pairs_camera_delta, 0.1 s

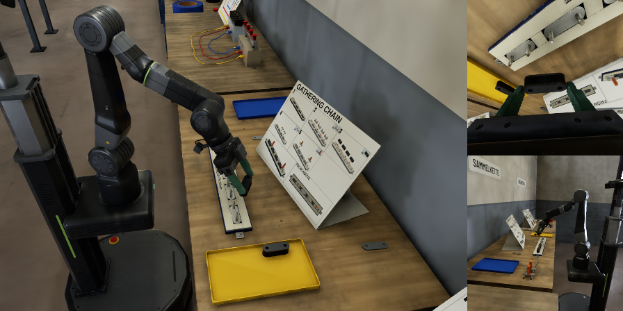R 35 75 1024, 47 79 40, 31 -57 76, 73. Base. Camera 793, 0 -79 -61

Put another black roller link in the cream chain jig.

position x=-19 y=-22 z=+27 rotation rx=+0.6 ry=-7.2 rz=-5.4 grip=-10
